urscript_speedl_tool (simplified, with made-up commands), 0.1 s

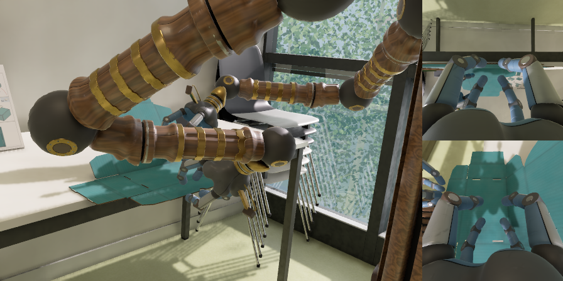R -89 319 1149, -54 62 -57, -21 56 80, 62, tips 0 -41 178, 41 0 178, 0 40 178, -40 0 179. L -20 364 952, -59 57 57, -20 58 -79, 44, tips 0 32 179, 32 0 179, 0 -32 179, -31 0 179. Base. Camera 1128, 2 24 97, 100 -6 0

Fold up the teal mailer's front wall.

right: speedl(in_tool([0.000, -0.003, 0.010, 0.00, 0.00, 0.00]), a=5)
right: rq_move(171)
right: set_thumb([0.000, 0.000, 0.000])
right: set_index([0.000, 0.000, 0.000])
right: set_middle([0.000, 0.000, 0.000])
right: set_ring([0.000, 0.000, 0.000])
left: speedl(in_tool([-0.003, 0.007, 0.010, 0.00, 0.00, 0.00]), a=5)
left: rq_move(197)
left: set_thumb([0.000, 0.000, 0.000])
left: set_index([0.000, 0.000, 0.000])
left: set_middle([0.000, 0.000, 0.000])
left: set_ring([0.000, 0.000, 0.000])
set_base([0.000, 0.000, 0.00])
